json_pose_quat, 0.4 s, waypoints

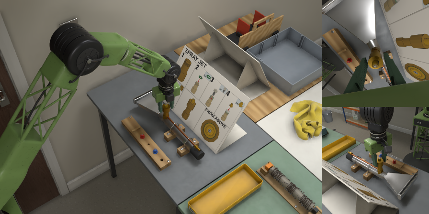R 896 63 944, 0 0 -100, 98 -19 0, 43. Base. Camera 242 -821 2232, 38 53 -76, 81 -58 0
{"arm": {"position": [0.896, 0.063, 0.944], "rotation": [0.001, 0.772, 0.636, -0.001], "gripper": 0.043}, "base": [0.000, 0.000, 0.000]}

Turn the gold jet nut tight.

{"arm": {"position": [0.897, 0.064, 0.944], "rotation": [0.001, 0.772, 0.635, -0.002], "gripper": 0.003}}
